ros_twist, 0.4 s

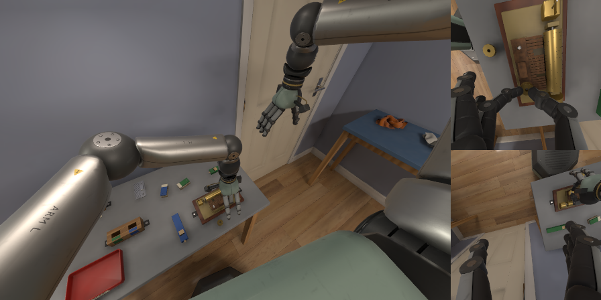R 501 -379 351, 0 0 -100, 0 100 0, 126, tips 0 -75 145, 23 74 147, 0 74 147, -23 74 147. L 429 -148 67, 0 0 -100, 100 -6 0, 7, tips 0 13 143, 23 -87 141, 0 -12 145, -23 -79 144. Base. Camera 130 -29 691, 66 -24 -71, -34 -94 0

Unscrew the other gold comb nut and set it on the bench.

right_twist: {linear: {x: 0.000, y: 0.000, z: 0.000}, angular: {x: 0.00, y: 0.00, z: 0.00}}
right_gripper: {position: 0.126}
right_thumb: {thumb_x: 0.000, thumb_y: 0.000, thumb_z: 0.000}
right_index: {index_x: 0.000, index_y: 0.000, index_z: 0.000}
right_middle: {middle_x: 0.000, middle_y: 0.000, middle_z: 0.000}
right_ring: {ring_x: 0.000, ring_y: 0.000, ring_z: 0.000}
left_twist: {linear: {x: 0.001, y: -0.002, z: 0.000}, angular: {x: 0.00, y: -0.02, z: 2.07}}
left_gripper: {position: 0.000}
left_thumb: {thumb_x: 0.000, thumb_y: 0.000, thumb_z: 0.000}
left_index: {index_x: 0.000, index_y: 0.001, index_z: -0.001}
left_middle: {middle_x: 0.000, middle_y: 0.000, middle_z: 0.000}
left_ring: {ring_x: 0.000, ring_y: 0.000, ring_z: 0.000}
cmd_vel: {linear: {x: 0.000, y: 0.000}, angular: {z: 0.000}}
